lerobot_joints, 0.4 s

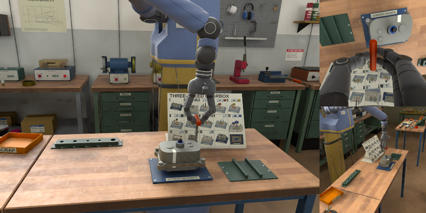R joints 105 18 -125 102 -60 6 -90, 738 -50 199, 1 -5 -100, -13 -99 4, 12, tips 0 -17 176, 15 17 177, -15 18 177. Torso joints 917. Base. Camera 1659 -272 552, -95 6 -31, 6 100 2
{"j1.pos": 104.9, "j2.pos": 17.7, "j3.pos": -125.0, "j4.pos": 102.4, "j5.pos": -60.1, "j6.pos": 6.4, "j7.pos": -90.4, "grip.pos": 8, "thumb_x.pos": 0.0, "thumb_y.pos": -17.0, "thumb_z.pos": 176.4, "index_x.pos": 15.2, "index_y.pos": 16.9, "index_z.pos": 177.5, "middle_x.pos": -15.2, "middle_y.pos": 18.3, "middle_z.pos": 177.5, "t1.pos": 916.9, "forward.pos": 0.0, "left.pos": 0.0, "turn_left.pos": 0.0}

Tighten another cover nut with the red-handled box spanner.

{"j1.pos": 100.8, "j2.pos": 19.8, "j3.pos": -118.9, "j4.pos": 100.3, "j5.pos": -66.2, "j6.pos": 6.3, "j7.pos": -46.0, "grip.pos": 0, "thumb_x.pos": 0.0, "thumb_y.pos": 7.6, "thumb_z.pos": 164.8, "index_x.pos": 15.2, "index_y.pos": 0.7, "index_z.pos": 171.3, "middle_x.pos": -15.2, "middle_y.pos": -4.6, "middle_z.pos": 167.5, "t1.pos": 917.0, "forward.pos": 0.0, "left.pos": 0.0, "turn_left.pos": 0.0}
